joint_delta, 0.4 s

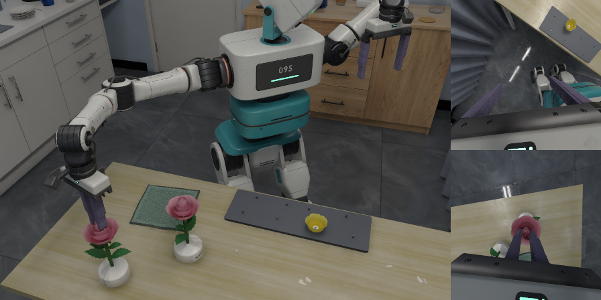R joints 118 74 -111 53 -88 99 -144, 413 -662 226, 1 -1 -100, -85 -53 0, 21. L joints 0 127 42 118 -37 101 -132, 268 274 397, 0 0 -100, 0 -100 0, 128. Torso joints 313. Base. Camera 1239 -588 994, -76 26 -59, 35 94 -4

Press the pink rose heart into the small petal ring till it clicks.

R541494455496517507497491 L502499500498501503499500 B500500500
